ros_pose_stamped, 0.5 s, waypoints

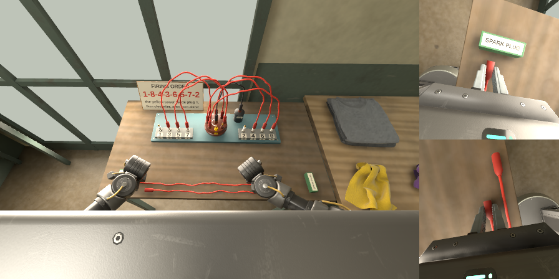R 340 -240 15, -1 -43 -90, -100 4 0, 16. L 352 354 16, 0 43 -91, 100 0 0, 16. Base. Head 0 60. Camera 117 0 818, 50 0 -87, 0 -100 0
right_pose: {position: {x: 0.3404, y: -0.2400, z: 0.0155}, orientation: {x: 0.677, y: -0.702, z: 0.154, w: 0.158}}
right_gripper: {position: 0.0157}
left_pose: {position: {x: 0.3515, y: 0.3540, z: 0.0160}, orientation: {x: -0.691, y: -0.689, z: -0.155, w: 0.153}}
left_gripper: {position: 0.0157}
base: {forward: 0.0000, left: 0.0000, turn_left: 0.000}
head: {pan: -0.001, tilt: 1.048}

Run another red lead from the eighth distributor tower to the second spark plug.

right_pose: {position: {x: 0.4062, y: -0.2753, z: 0.0635}, orientation: {x: 0.514, y: -0.832, z: 0.207, w: -0.018}}
right_gripper: {position: 0.0000}
left_pose: {position: {x: 0.4004, y: 0.3089, z: 0.0830}, orientation: {x: -0.524, y: -0.825, z: -0.213, w: -0.007}}
left_gripper: {position: 0.0000}
base: {forward: 0.0001, left: 0.0000, turn_left: 0.000}
